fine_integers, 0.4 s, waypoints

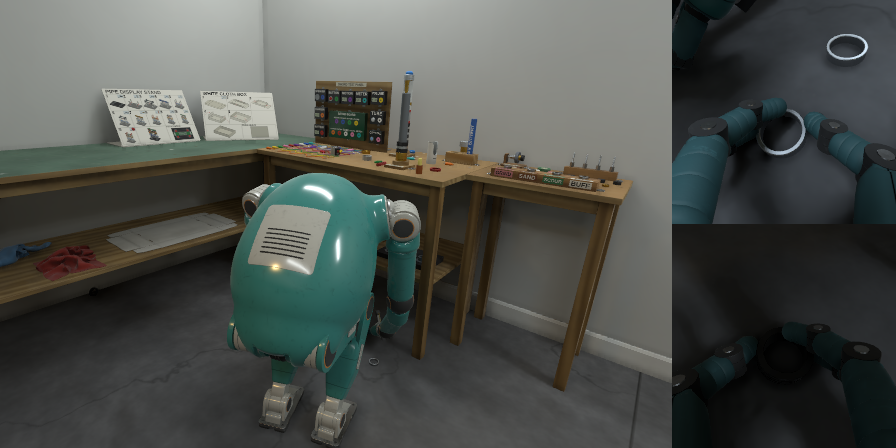R 587 -107 20, 77 33 -55, 49 -86 17, 30, tips 0 -29 145, 12 7 146, -12 30 147. L 401 -38 20, 36 -76 -55, -93 -31 -19, 25, tips 0 25 145, 12 -6 146, -12 -29 147. Base. Camera -993 -399 1074, 90 29 -32, 32 -95 3
58655,-10725,2021,-25594,-8092,-14472,3018,0,-2908,14535,1151,686,14576,-1152,2953,14696,40086,-3843,1951,19064,-15405,11991,2514,0,2479,14530,1152,-611,14597,-1152,-2880,14689,0,0,0

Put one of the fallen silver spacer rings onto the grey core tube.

58649,-10721,3259,-25527,-8192,-14446,1517,0,-2469,14475,1152,574,14508,-1152,2530,14611,40063,-3881,3166,19173,-15230,11896,1014,0,2154,14473,1152,-427,14502,-1152,-2323,14587,43,0,0
